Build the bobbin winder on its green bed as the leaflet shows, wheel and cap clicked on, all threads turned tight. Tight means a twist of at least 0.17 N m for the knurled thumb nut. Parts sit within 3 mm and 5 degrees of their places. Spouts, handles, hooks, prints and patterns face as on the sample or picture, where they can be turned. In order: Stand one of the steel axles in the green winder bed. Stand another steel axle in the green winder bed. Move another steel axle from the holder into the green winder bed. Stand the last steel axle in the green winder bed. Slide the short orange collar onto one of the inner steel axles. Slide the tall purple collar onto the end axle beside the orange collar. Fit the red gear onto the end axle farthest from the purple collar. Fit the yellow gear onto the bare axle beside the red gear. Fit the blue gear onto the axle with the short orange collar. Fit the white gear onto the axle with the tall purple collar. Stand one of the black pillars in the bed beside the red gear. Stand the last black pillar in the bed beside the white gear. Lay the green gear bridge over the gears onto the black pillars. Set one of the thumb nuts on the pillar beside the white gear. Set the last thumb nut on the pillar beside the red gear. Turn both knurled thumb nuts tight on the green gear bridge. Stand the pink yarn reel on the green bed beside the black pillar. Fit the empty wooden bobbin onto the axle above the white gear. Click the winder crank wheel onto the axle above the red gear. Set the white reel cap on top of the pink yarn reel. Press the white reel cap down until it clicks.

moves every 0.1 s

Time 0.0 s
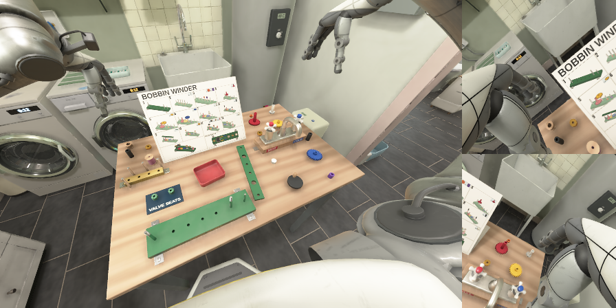C548 R564539378500600500469500595104t509490633i525612635m507613635r489613631e633538312 L411560356500600500531500405104t509510633i525388635m506387635r489387631e360544274 E482548

R500499498 L500499499
Li499500500m500502500
Li497500500m499521498r499511501
Li494500500m498547484r499545493
L499499498i493500500m500558458r500563468
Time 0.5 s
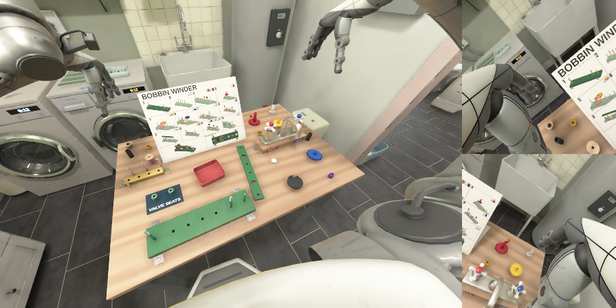C548 R564540378500600500469500595104t509490633i525612635m507613635r489613631e633538311 L411560357500600500531500405094t509510633i522388635m505411632r488404632e360544274 E482548

Lm501542454r501554444
Li497500500m502518467r502525450
hold
Lm500501493
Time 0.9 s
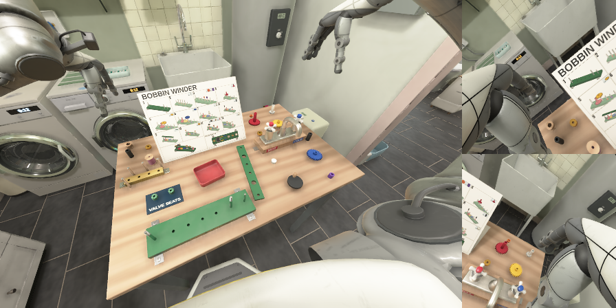C548 R564539378500600500469500595104t509490633i525612635m507613635r489613631e633538311 L411560356500600500531500405073t509510633i516388634m507453585r489457574e360544274 E482548

Lt500498501i500503501m500500495r500500497
L500503498500503500500t501494501i500507501
L501509496500507500500t501491501i500510501
L501518493500513500500t502490500i500510500
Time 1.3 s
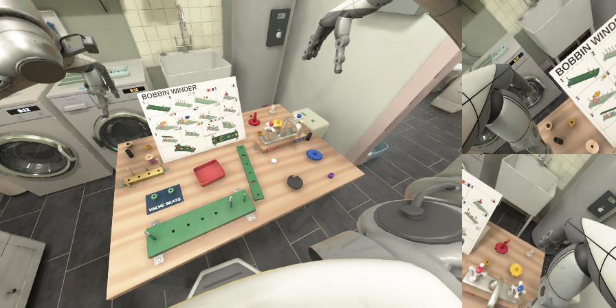C548 R564540378500600500469500595104t509490633i525612635m507613635r489613631e633538311 L411561356500600500527500404065t509506634i516396636m506453581r489457572e359546273 E482548

L502527490501520500500t501493500i500510500
L503536488500527499500i500510500
L504541486500531499500t501498499i500511500
L503542486500532499500t501494500i500511500
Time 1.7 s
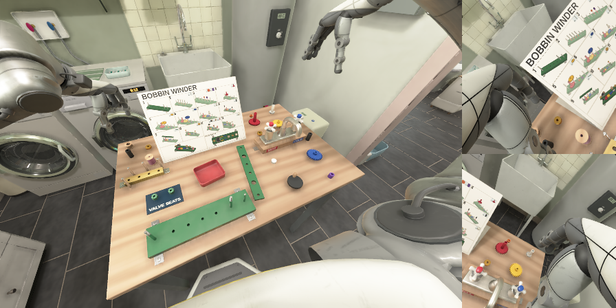C548 R564539378500600500469500595104t509490633i525612635m507613635r489613631e633538311 L413575352499600500491500400051t511498634i516409636m506453581r489457571e355555263 E482548

L504543486500532499500t502491500i500511500
L504544486500532499500t502490500i500511500
L504544486500532499500t502490500i500511500
L504542487500531499500t502490500i500511500
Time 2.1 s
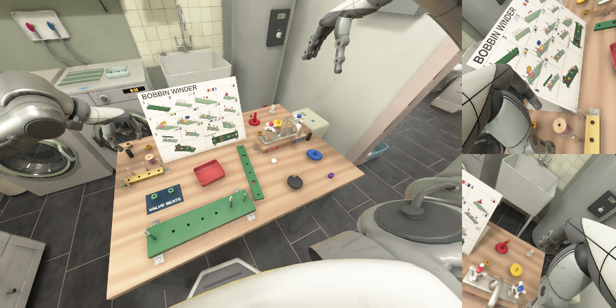C548 R564539378500600500469500595104t509490633i525612635m507613635r489613631e633538312 L415594347500600500448500415033t512487634i516422636m507453580r489457571e352564255 E482548

L504538489500528500500t501491500i500511500
L503531491500519500500t501492500i500506500
R500499499 L502523494t501491500i500504500
L501513496500502500500t502490500
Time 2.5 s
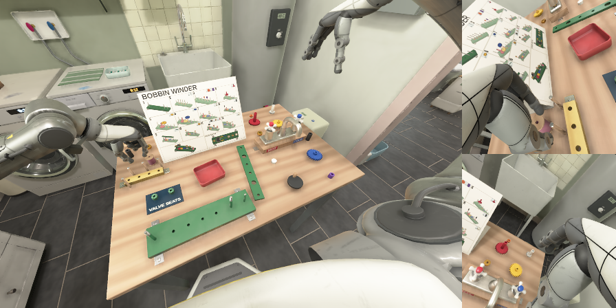C548 R564539378500600500469500595104t509490633i525612635m507613635r489613631e633538312 L416607343500600500426500433017t514476634i517432636m507453580r489457571e352570253 E482548

hold
Lt501490497i502512496m500500498r500500499
Lt500499500i500500499m500500499r501500500
Lt500498500i499498500m500500501
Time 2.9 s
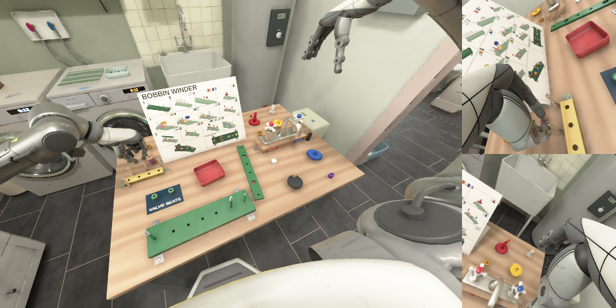C548 R564539378500600500469500595104t509490633i525612635m507613635r489613631e633538312 L416609343500600500426500433003t516466633i518439634m507453579r489457571e352570253 E482548

Lt500495499i500504499m500500499r500500499
Lt501480494i503520493m500500497r500500497
L499498498t500501501i500497501m500500501r499500500
Lt499506502i498489503m500500502r500500501
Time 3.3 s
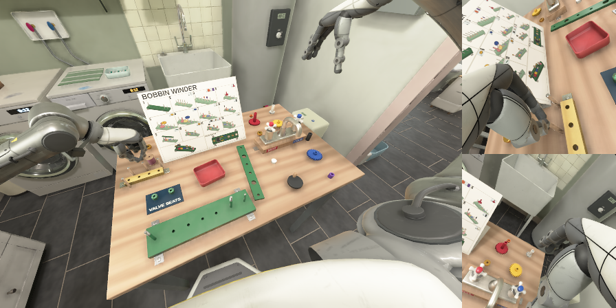C548 R564539378500600500469500595104t509490633i525612635m507613635r489613631e633538312 L416608343500600500426500433000t517458632i518445632m507453578r489457569e352570253 E482548

Lr500500502
hold
hold
L501503499
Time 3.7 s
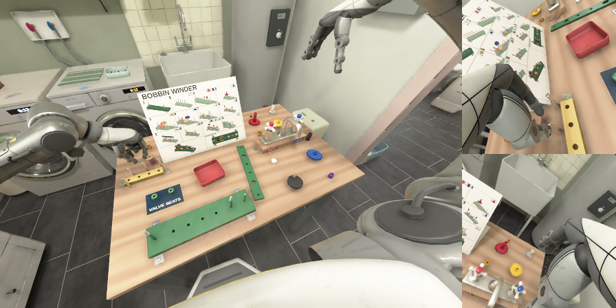C548 R564539378500600500469500595104t509490633i525612635m507613635r489613631e633538312 L416608343500600500426500433006t516466634i517433635m507453581r489457571e352570252 E482548

L501507499
L500512499
L500515499
L500515499
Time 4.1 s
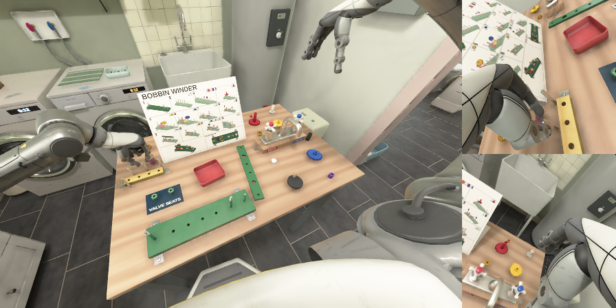C548 R564539378500600500469500595104t509490633i525612635m507613635r489613631e633538312 L416614343500600500426500433007t516466634i517433635m507453581r489457571e353573252 E482548

L500510499
L500505499
L500501499
hold
hold
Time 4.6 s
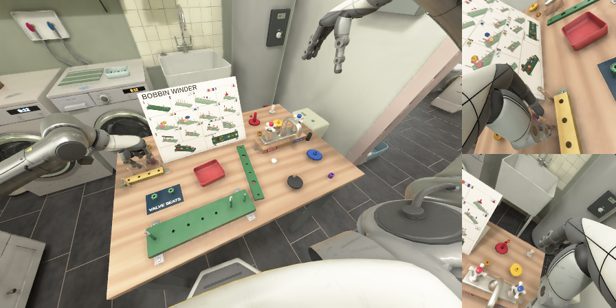C548 R564539378500600500469500595104t509490633i525612635m507613635r489613631e633538312 L416616343500600500426500433007t516466634i517433635m507453581r489457571e353575252 E482548

Lt500498500i500503500
Lt501496500i501504500
Li501505500
Lt501497500i501505500
Lt500497500i500504500
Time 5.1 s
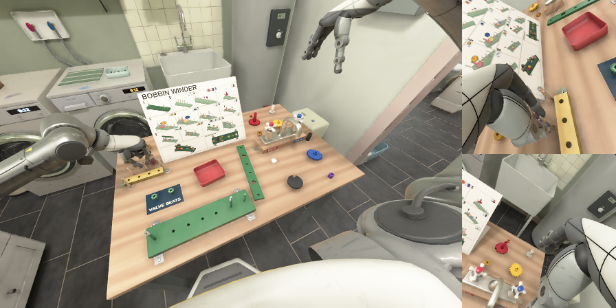C548 R564539378500600500469500595104t509490633i525612635m507613635r489613631e633538312 L416616343500600500426500433000t517462634i518438636m507453580r489457571e353574252 E482548

L500498499500501500500i500505500
L500492499500503499500t500501500i500502500
L500483499501504499500t500497499i501505498m500500499r500500499
L502471498501508500500t500494498i501506497m500500496r500500497
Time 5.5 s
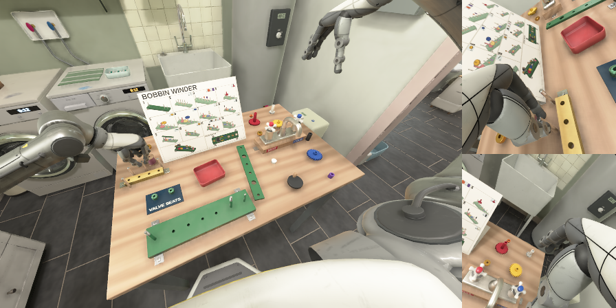C548 R564539378500600500469500595104t509490633i525612635m507613635r489613631e633538312 L416613343501600500424501436000t516462634i518441636m507453580r489457571e353573252 E482548

L505463496501511500500t501493498
L514464493500513499500t501491498i501506498m500500496r500500497
L525472490500513499500t500491498i501507498m500500497r500500497
L537484485500514499500t501491497i502509497m500500497r500500497
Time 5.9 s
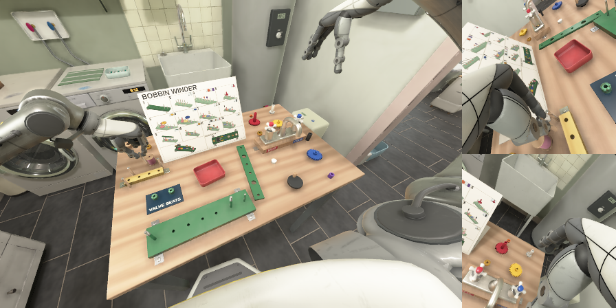C548 R564539378500600500469500595104t509490633i525612635m507613635r489613631e633538312 L422600341501600501414502450000t517460634i518441635m507453575r489457567e353567257 E482548

L545493482500515499500t501491497m500500497r500500497
L549498480500516498500t500491497m500500497r500499497e512506523
L551499480500517498500t500491498i501510497m500500497r500499497e514506526
L551499480500517498500t501491498m500500497r500499497e516506528
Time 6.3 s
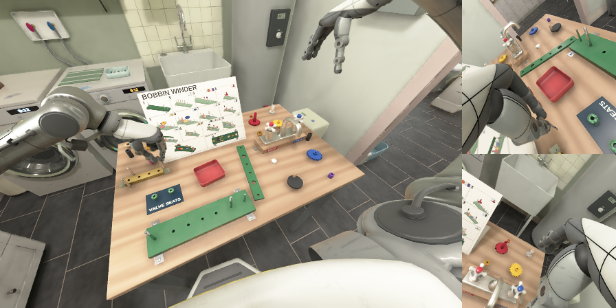C548 R564539378500600500469500595104t509490633i525612635m507613635r489613631e633538312 L442598334503600501405503470000t517460634i518441635m507453572r489456563e357568266 E482548

L550501480500516498500t501491497m500500497r500499498
L545504482501514498500
L537510485500512498500t500491497m500499498r500498499
L524513490500507499500
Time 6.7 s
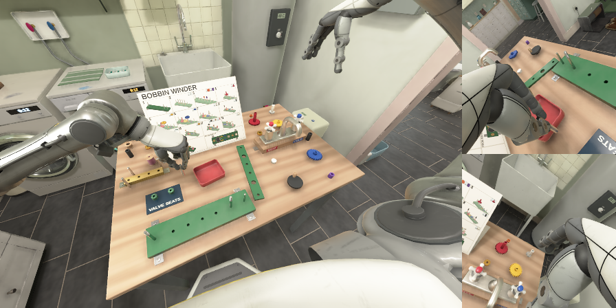C548 R564539378500600500469500595104t509490633i525612635m507613635r489613631e633538312 L461600327505600501401505491000t517460634i518442636m507452569r489455561e365572277 E482548

L511514494
L503509497
hold
hold
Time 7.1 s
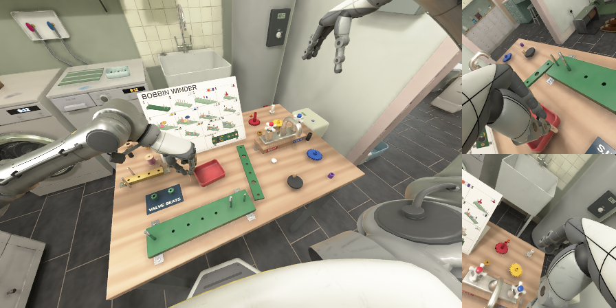C548 R564539378500600500469500595104t509490633i525612635m507613635r489613631e633538312 L464604325505600500400505493000t517460634i518442636m507451568r489453561e367575278 E482548

hold
Lt500490497 B496500502
B484499507
B469497515
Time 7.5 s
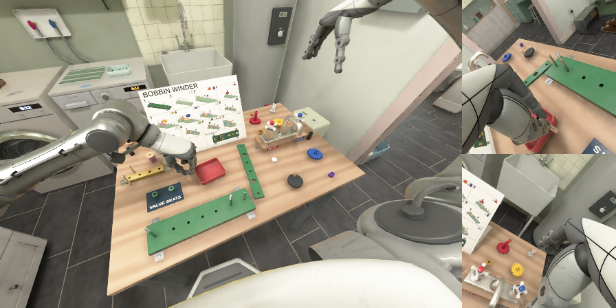C548 R564540377500600499469501595104t509490633i525612635m507613635r489613631e633538310 L464605325505600500400505493000t517460634i518442636m507451568r489453561e367575278 E483548

B455496522
Lt500491497 B447495525
Lt500491497 B446495525
Lt500491497 B452496523
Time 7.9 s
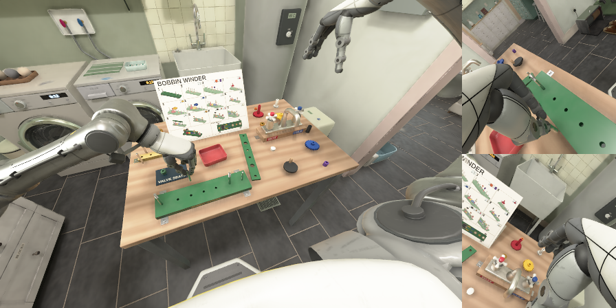C547 R564539378500600500469500595104t509490633i525612635m507613635r489613631e633538314 L464604326505600501400505493000t517460634i518442636m507451568r489453561e366575282 E482548

Lt500491497 B464497517
Lt500490497 B480498509
hold
hold
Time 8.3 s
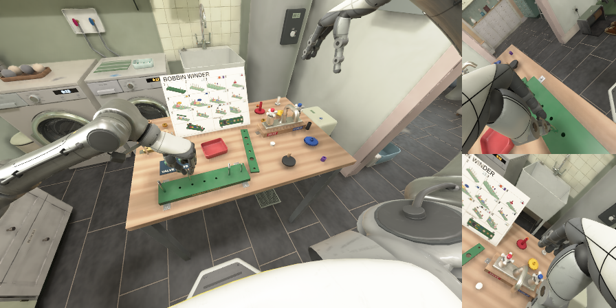C547 R563539378500600500469500595104t509490633i525612635m507613635r489613631e632538313 L464604326505600501400505493000t517460634i518442636m507451568r489453561e366575278 E482548

Lt500491497
Lt500491497
Lt500490497
Lt500490497i501509497
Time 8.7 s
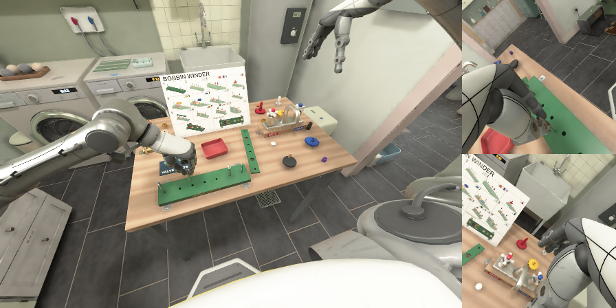C547 R564539378500600500469500595104t509490633i525612635m507613635r489613631e633538312 L464604326505600501400505493000t517460634i518442636m507451568r489453561e366575278 E482548

hold
Lt501491497
Lt501491497
Lt501491497
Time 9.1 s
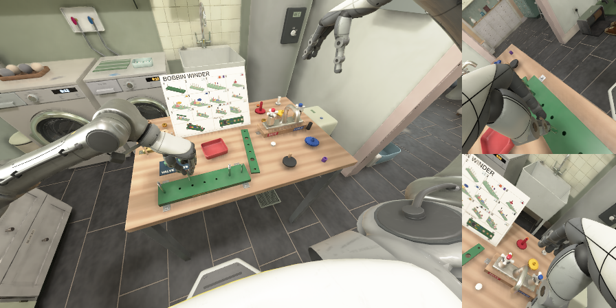C548 R564539378500600500469500595104t509490633i525612635m507613635r489613631e633538312 L464604325505600500400505493000t517460634i518441636m507451568r489453561e366575278 E482548

L500500498t501491497
L500504498500500499500t501491497
L500509497499500498500t501491497
L499511497499500498500t500491497
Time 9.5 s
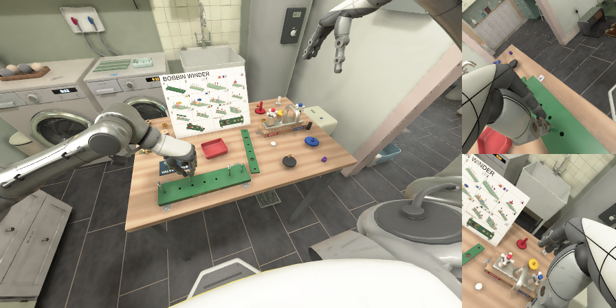C548 R564539378500600500469500595104t509490633i525612635m507613635r489613631e633538312 L464607325507600500400507493000t517460634i518441636m507451568r489453561e366577277 E482548

L499510498499500499500t500491497
L500506498499500499500t500491497
Lt500491497
Lt500491497
L499499499t500491497
Lt500491497
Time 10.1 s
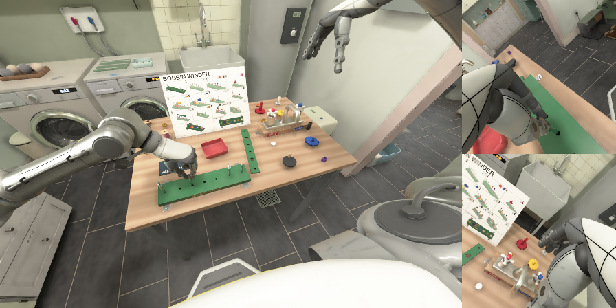C548 R564539378500600500469500595104t509490633i525612635m507613635r489613631e633538312 L464609325508600499401508493000t517460634i518441636m507451568r489453561e366579276 E482548

L499501499t500491497
L499503500t500491497
L499504499t500491497
L499504499t500491497
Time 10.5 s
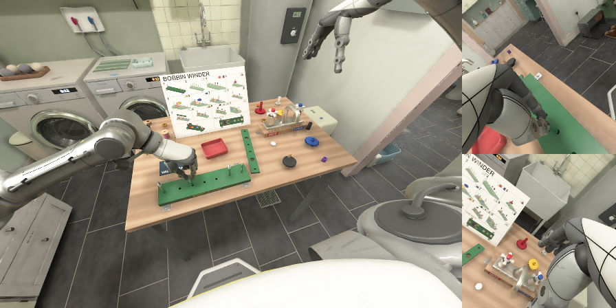C548 R564539378500600500469500595104t509490633i525612635m507613635r489613631e633538312 L464611325508600498401508493000t517460634i518441636m507451568r489453561e366579276 E482548

L500504499t500491497
L500504499t500491497
Lt500491497
Lt500491497
